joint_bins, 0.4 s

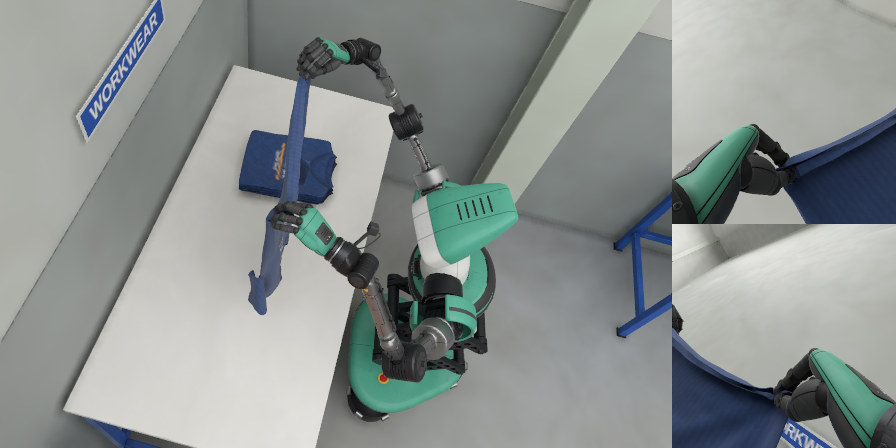R joints 145 40 -70 50 125 -48 -19, 558 -217 1584, 69 62 -37, 28 25 93, 0, tips 14 39 124, 21 49 125, 6 49 126, -13 47 122, -28 49 109. L joints 148 44 -75 67 92 -42 13, 562 205 1576, 83 -39 -39, -36 16 -92, 0, tips 15 -37 126, 21 -52 126, 9 -52 127, -12 -47 122, -28 -49 109. Torso joints 194. Base. Camera 509 869 2623, -6 -53 -85, -99 -9 12

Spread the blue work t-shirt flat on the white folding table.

136 91 135 60 135 109 96 0 128 128 128 128 128 128 128 128 128 128 128 128 128 128 128 130 105 126 88 145 129 101 0 128 128 128 128 128 128 128 128 128 128 128 128 128 128 128 128 128 128 128
